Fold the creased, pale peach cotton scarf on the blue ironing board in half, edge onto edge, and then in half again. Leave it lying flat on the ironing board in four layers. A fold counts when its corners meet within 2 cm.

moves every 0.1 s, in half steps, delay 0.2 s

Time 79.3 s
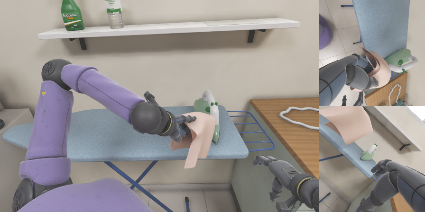C531 R578624339497593538493462592083t517489604i526592606m507592606e598594229 L526587361585507552514401491000t517468607i526452608m507452608e433544369

L515498476e534530522
L504498493e516518513
L498496499501500498500
L496496498
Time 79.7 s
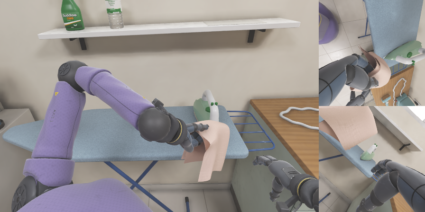C531 R578624339497593538493462592083t517489604i526592606m507592606e598594229 L530587355587507549511401496000t517468607i526452608m507452608e440547371

hold
hold
hold
L497498501
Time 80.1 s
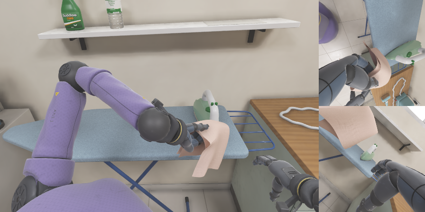C531 R578624339497593538493462592083t517489604i526592606m507592606e598594229 L530587355587507549510401495000t517468607i526453608m507452608e439547371

hold
hold
L496498498
hold
